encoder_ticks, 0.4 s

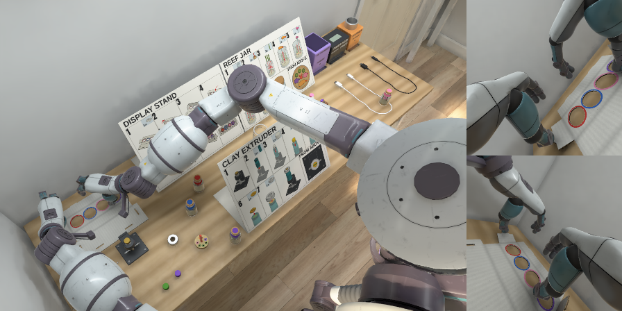R joints 111 25 -117 79 22 -46 99, 956 -66 41, 37 0 -93, 93 2 37, 77, tips 20 10 153, 30 108 155, 6 108 154. L joints 81 13 -42 48 64 -34 -45, 1054 49 51, 47 -10 -88, -59 70 -40, 82, tips 16 -6 153, 30 -108 155, 6 -109 154. Torso joints 476. Base. Camera 311 347 1185, 18 -53 -83, -95 -32 0
3311,2332,722,2946,2293,1529,3169,77,20,10,153,30,108,155,6,108,154,2966,2192,1574,2594,2780,1662,1537,82,16,-6,153,30,-108,155,6,-109,154,476,0,0,2048

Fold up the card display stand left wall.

3294,2330,724,2937,2253,1525,3193,90,25,-3,152,30,108,155,6,108,154,2966,2195,1567,2640,2725,1643,1619,80,31,-8,153,30,-108,155,6,-109,154,475,0,0,2048
